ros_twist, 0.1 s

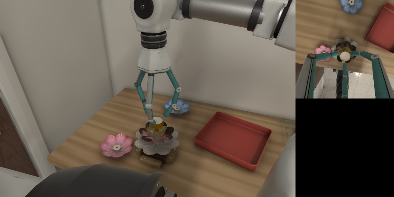R 473 -13 142, 0 0 -100, -47 -88 0, 46, tips 0 -30 199, 25 14 199, -25 14 199. Camera 20 -143 487, 81 27 -52, 29 -96 -4

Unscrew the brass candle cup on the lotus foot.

twist: {linear: {x: -0.005, y: -0.004, z: -0.040}, angular: {x: 0.00, y: 0.00, z: 0.00}}
gripper: {position: 0.052}
thumb: {thumb_x: 0.000, thumb_y: 0.000, thumb_z: 0.000}
index: {index_x: 0.000, index_y: 0.000, index_z: 0.000}
middle: {middle_x: 0.000, middle_y: 0.000, middle_z: 0.000}
